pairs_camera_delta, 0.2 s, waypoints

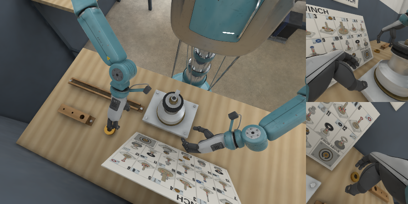R -127 64 637, 3 35 94, -50 82 -29, 67, tips 15 6 124, 21 88 126, 4 87 125. L 152 134 631, -48 -20 85, 72 -65 25, 54, tips 15 -12 124, 21 -81 125, 5 -81 126. Base. Camera 725, -4 -36 -93

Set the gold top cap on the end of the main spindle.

R: position x=-41 y=+24 z=+24 rotation rx=-0.6 ry=-1.9 rz=-6.1 grip=-1 thumb thumb_x=+0 thumb_y=+0 thumb_z=+0 index index_x=+0 index_y=+0 index_z=+0 middle middle_x=+0 middle_y=+0 middle_z=+0 | L: position x=+0 y=+0 z=+0 grip=+1 thumb thumb_x=+0 thumb_y=+0 thumb_z=+0 index index_x=+0 index_y=+0 index_z=+0 middle middle_x=+0 middle_y=+1 middle_z=+0 | base forward=+0 left=+0 turn_left=+0.0
